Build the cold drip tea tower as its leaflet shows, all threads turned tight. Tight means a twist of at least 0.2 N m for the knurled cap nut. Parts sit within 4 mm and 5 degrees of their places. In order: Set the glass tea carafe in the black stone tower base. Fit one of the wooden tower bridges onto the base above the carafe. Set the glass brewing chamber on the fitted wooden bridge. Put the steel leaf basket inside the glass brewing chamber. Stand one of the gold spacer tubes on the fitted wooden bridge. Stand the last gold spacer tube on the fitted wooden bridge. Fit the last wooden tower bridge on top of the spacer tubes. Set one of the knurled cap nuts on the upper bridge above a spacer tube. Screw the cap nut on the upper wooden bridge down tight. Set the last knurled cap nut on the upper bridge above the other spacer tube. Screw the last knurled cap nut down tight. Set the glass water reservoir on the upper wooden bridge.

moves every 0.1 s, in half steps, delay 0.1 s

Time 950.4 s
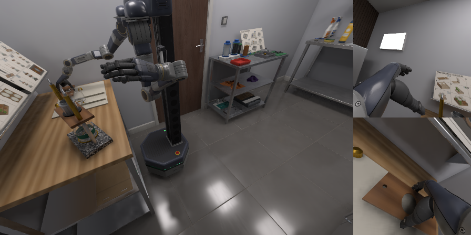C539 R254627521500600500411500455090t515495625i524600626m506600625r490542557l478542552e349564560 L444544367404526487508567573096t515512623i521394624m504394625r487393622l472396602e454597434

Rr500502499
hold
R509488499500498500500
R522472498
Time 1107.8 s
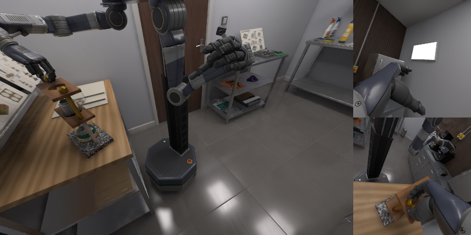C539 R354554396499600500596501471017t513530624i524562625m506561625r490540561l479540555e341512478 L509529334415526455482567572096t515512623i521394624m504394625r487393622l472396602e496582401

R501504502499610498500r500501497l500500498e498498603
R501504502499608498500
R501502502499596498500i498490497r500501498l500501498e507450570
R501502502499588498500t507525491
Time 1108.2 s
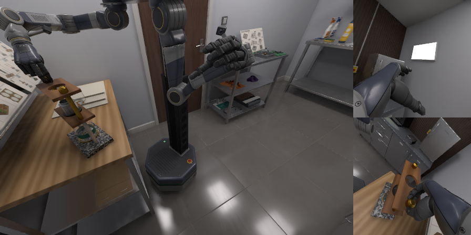C539 R354554396499600500546500411017t511529624i524561625m506561625r490541558l479540553e342507496 L509529334415526455482567572096t515512623i521394624m504394625r487393622l472396602e496582401

R501502502499582498500e511422526
R505504504500576500500t514525492r499501499l500501499e508440509
R508504505500572500500t517525492m500492496e501482495
R510504506502576499500e493520476
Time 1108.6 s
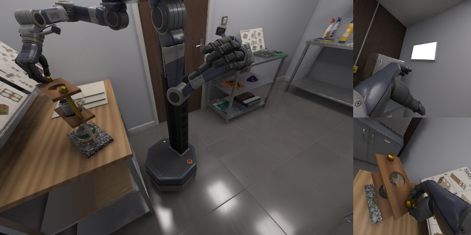C539 R353554396499600500488500401012t507533623i524562625m506557624r490542556l478542551e344496499 L509529334415526455482567572096t515512623i521394624m504394625r487393622l472396602e496582401

R511504503502582499500t516522492r500502499e490520455
R512504500500588500500e493494432
R511504498500598500500e499480403
R511504496502600499500e504482389
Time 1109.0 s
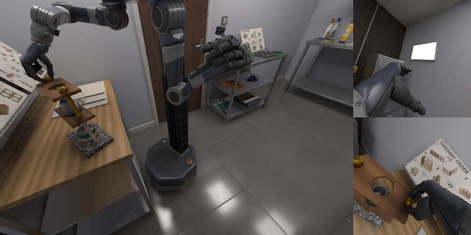C539 R353554398500600500431499428012t511533623i524563625m506557624r490543556l478542551e342496487 L509528334415526455482568572096t515512623i521394624m504394625r487393622l472396602e496582401

R509504492501578502500t514521492i498487496e507490405
R508504493501550502500e508498435
R507504491502526499500t516522492i497485495
hold
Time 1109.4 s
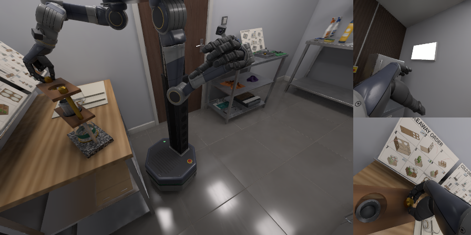C539 R353554398499600500405499470012t510533623i525563625m506557623r490543556l478542551e343495474 L509528334414526455482567572096t515512623i521394624m504394625r487393622l472396602e496582401

R505504492t517522492i497487496
hold
Rt512516495i498491497m499496498
Rt503505499i499497499m500499499
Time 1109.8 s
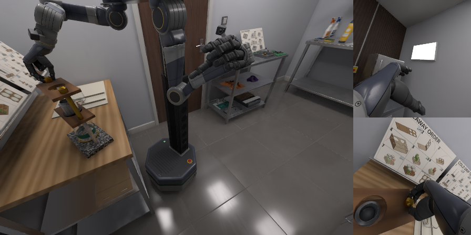C539 R353554398499600501404499472012t511533624i524563625m506557623r490543556l478542551e343495473 L509528334415526455482568572096t515512623i521394624m504394625r487393622l472396602e496582401

R507504491499500498500t500499500i500501500m500501500
Rt500498500i500502500m501502500
Rt501497500i500504500m500503500
Rt503495500i500505500m500505500
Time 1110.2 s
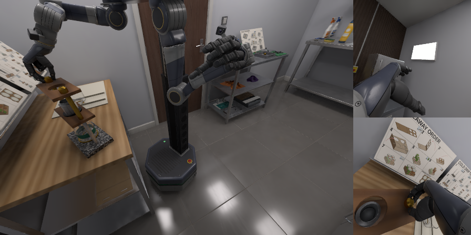C539 R353554397499600501404499472016t508531623i524564625m506559624r490543556l478542551e343495473 L509528334415526455482567572096t515512623i521394624m504394625r487393622l472396602e496582401

Rt506489501i500512501m500513501r500499502l500499501
Rt509488501i500513501m500515501r500498506l501498505
Rt509489501i500513501m500509501r500498504l500498504
Rt507492501i500510501m500502501r500498506l501499506
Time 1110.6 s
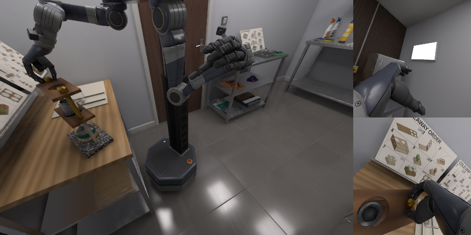C539 R354554396500600500404500472037t514521624i523573625m506573625r490542560l478540554e343495473 L509529334415526455482567572096t515512623i521394624m504394625r487393622l472396602e496582401

R499504503500496500500r500499505
R499504503500476500500t499504500i501500500m500499500r500500505l501500504
R501504502500456500500t498515498i500493499m500496498r500500501l501500500
R500504504502446499500t498524495i499487498m500492497r500500497l500500497e494504557
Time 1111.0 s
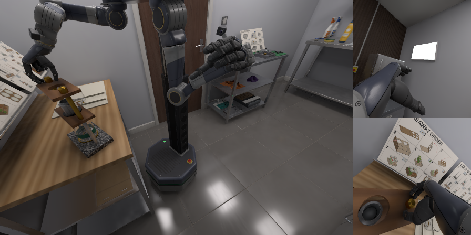C539 R354554396499600500408499460042t519518624i524578625m506573625r490540565l479539559e342496478 L509529334415526455482567572096t515512623i521394624m504394625r487393622l472396602e496582401

R499504505500440500500t499525494i499488498m500491497r500500497l500500497
R501502506500436500500t500515496i499491499m500494499r500500497l501500497e498508568
R498502504500438500500t497488502i501505502m500507503r500500502l500499502
R494500501500446500500t495484503i502509502m500508503r500500502
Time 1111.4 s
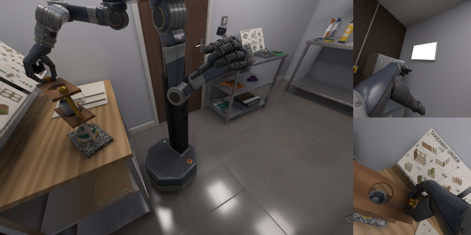C539 R355554397499600500435500424018t519533622i523566624m506567623r490540562l479539556e342497491 L509529334414525455482567572096t515512623i521394624m504394625r487393622l472396602e496582401

R497500502500458500500t494483502i502510502m500508502r500500502l500500502
R499502503500476500500t496488501i501507501m500502500r500500502l500500502
hold
R502504503
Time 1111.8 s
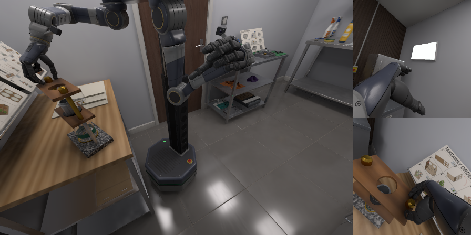C539 R354554396499600500457500410043t514516625i524574626m506574625r490540565l478539559e343499496 L509529334415526455482567572096t515512623i521394624m504394625r487393622l472396602e496582401

Rt499498500m500499500
Rt499500500i500501500
Rt500501500
Rt500502500i500499500
Rt501503500
Rt501504500
Rt501505500i500498500
Rt502506499
Rt502506499i500497499
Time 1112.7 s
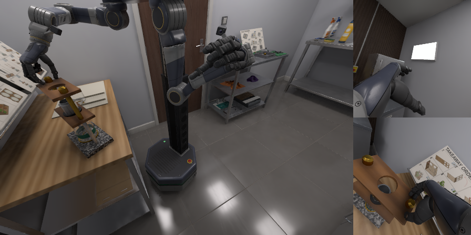C539 R354554396500600500457500410042t513516625i524575626m506573625r490540566l478539560e342499496 L509529334415526455482567572096t515512623i521394624m504394625r487393622l472396602e496582401

Rt502506499i499497499
Ri499497500
hold
hold
R502504503500500500500
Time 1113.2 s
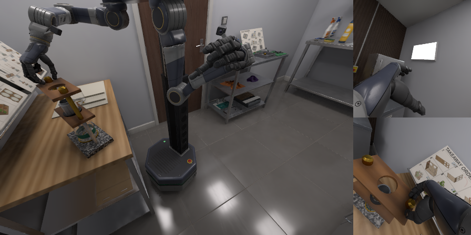C539 R354554396499600500457499410034t515523624i523572625m506573625r490540566l478539560e342499496 L509529334415526455482567572096t515512623i521394624m504394625r487393622l472396602e496582401

Rt500499501i500501500
Rt500498501
Ri501501500
Rt500497501
Rt500496501
hold
R500504504t500495500
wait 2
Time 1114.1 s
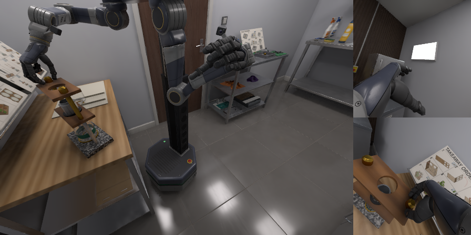C539 R354554396500600500457500410036t515522624i524573625m506573625r490540566l478539560e343499496 L509529334415526455482567572096t515512623i521394624m504394625r487393622l472396602e496582401

Rt499495501i499500500
hold
hold
hold
hold
Rt499495500
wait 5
Ri501500500
hold
Rt499498501
hold
hold
hold
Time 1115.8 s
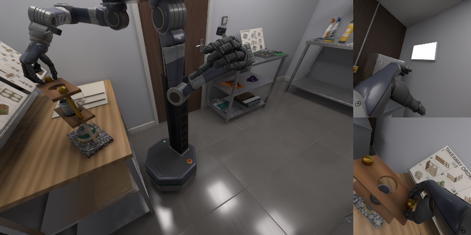C539 R354554396500600500457500410037t515520625i523573625m506573625r490540566l478539560e343499496 L509529334415526455482567572096t515512623i521394624m504394625r487393622l472396602e496582401

Rt499498500i499500500
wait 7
Rt500499500
hold
hold
R502504503500504500500
R502504503500524500500e499490482
R502504503500544500500
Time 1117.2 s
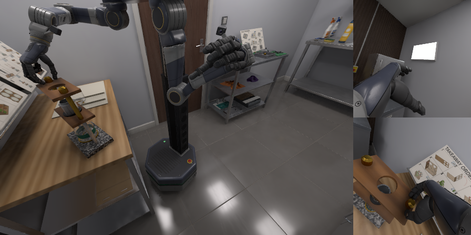C539 R354554396500600500450500413037t514520624i523573625m506573625r490540566l478539560e342498495 L509529334415526455482567572096t515512623i521394624m504394625r487393622l472396602e496582401

R501504502501556502500i501500500
R503504501501562502500e500482437
R503504501500564500500
R501504502500562500500t504500500
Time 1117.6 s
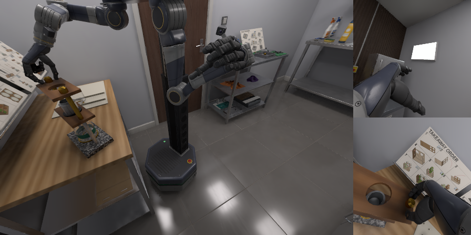C539 R354554397500600500418500443037t512520624i524572625m506573625r490540566l478539560e342495483 L509529334415526455482567572096t515512623i521394624m504394625r487393622l472396602e496582401

R501504502501554502500e506494439
R501504502501544502500t504501500i499501500
R502504503500524500500t504501501
R502504503500508500500
